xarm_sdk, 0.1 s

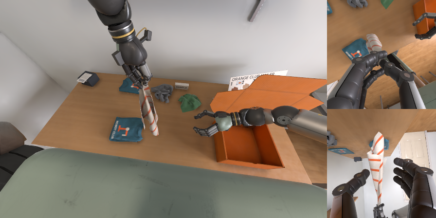R 378 -133 1063, -2 87 -50, -100 -1 1, 52, tips 0 -35 145, 23 35 147, 0 34 147, -23 34 147. L 412 118 1284, 0 -17 -98, -49 -86 15, 0, tips 0 5 145, 23 3 144, 0 -11 150, -23 3 145. Base. Head 7 57. Camera 123 8 1565, 53 7 -84, 13 -99 0
right.set_servo_cartesian([378.1, -132.8, 1062.6, 179.1, 60.2, -90.0])
right.set_gripper_position(351)
right.move_thumb(0.0, -35.4, 145.0)
right.move_index(23.0, 34.5, 146.7)
right.move_middle(0.0, 34.3, 146.8)
right.move_ring(-23.0, 34.3, 147.0)
left.set_servo_cartesian([411.8, 118.3, 1284.2, 171.4, -5.1, -29.2])
left.set_gripper_position(0)
left.move_thumb(0.0, 4.7, 144.9)
left.move_index(23.0, 2.7, 144.3)
left.move_middle(0.0, -11.4, 150.1)
left.move_ring(-23.0, 2.7, 144.7)
base.move(0.0, 0.0, 0.0)
head.move(7.4, 57.2)

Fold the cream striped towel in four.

right.set_servo_cartesian([378.1, -133.0, 1062.6, 179.1, 60.1, -90.0])
right.set_gripper_position(354)
right.move_thumb(0.0, -35.9, 145.1)
right.move_index(23.0, 34.8, 146.7)
right.move_middle(0.0, 34.5, 146.8)
right.move_ring(-23.0, 34.5, 147.0)
left.set_servo_cartesian([411.7, 118.3, 1284.3, 171.4, -5.1, -29.2])
left.move_thumb(0.0, -4.7, 140.5)
left.move_index(23.0, 2.1, 144.4)
left.move_middle(0.0, 3.8, 144.0)
left.move_ring(-23.0, 2.8, 144.7)
base.move(0.0, 0.1, 0.0)
head.move(7.5, 57.2)
